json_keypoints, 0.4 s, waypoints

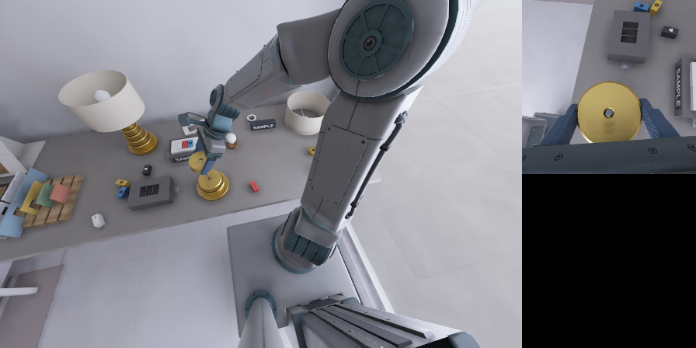R 361 258 185, -12 54 -83, 97 23 0, 78. Base. Head -12 59. Camera -10 136 656, 51 -11 -85, -21 -98 0
{"arm": {"points": [375.7, 193.2, 284.6, 312.9, 247.2, 184.8, 408.5, 269.4, 185.0]}, "base": [0.0, 0.0, 0.000], "head": [-0.216, 1.024]}

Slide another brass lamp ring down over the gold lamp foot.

{"arm": {"points": [374.7, 198.7, 223.5, 317.6, 249.2, 120.8, 403.4, 269.2, 120.7]}, "head": [-0.218, 1.021]}
